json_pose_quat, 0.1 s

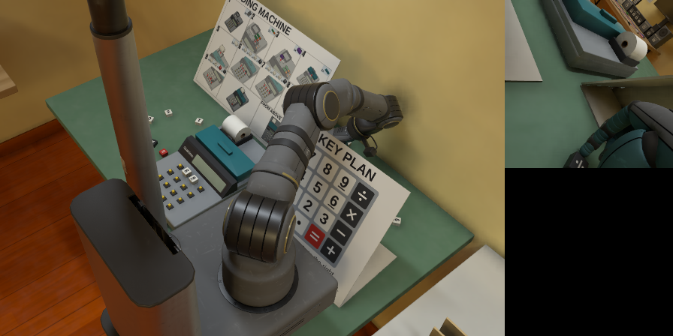R 479 233 16, 0 0 -100, -53 85 0, 12, tips 13 22 104, 13 56 105, 5 37 62. Base. Camera -295 -432 1101, 41 52 -75, 79 -61 1
{"arm": {"position": [0.479, 0.233, 0.016], "rotation": [0.000, -0.274, 0.962, 0.000], "gripper": 0.012, "thumb": [0.013, 0.022, 0.104], "index": [0.013, 0.056, 0.105], "middle": [0.005, 0.037, 0.062]}, "base": [0.000, 0.000, 0.000]}

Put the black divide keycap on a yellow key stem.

{"arm": {"position": [0.479, 0.234, 0.015], "gripper": 0.007, "thumb": [0.013, 0.026, 0.104], "index": [0.013, 0.051, 0.105], "middle": [0.005, 0.037, 0.063]}}
